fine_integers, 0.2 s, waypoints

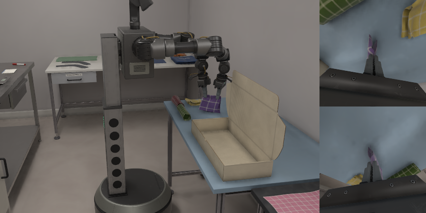R 574 -102 118, -10 11 -99, -62 -79 -3, 3. L 507 -51 116, 15 -9 -98, 61 79 2, 3. Base. Camera -221 -1989 776, 20 92 -34, 98 -21 -1
57398,-10223,11754,-28935,9951,2100,331,50675,-5082,11621,9688,28084,-501,282,0,0,0

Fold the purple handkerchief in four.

58248,-10774,12631,-27878,11790,1883,403,52286,-4759,12501,11638,27288,-305,401,19,0,-4
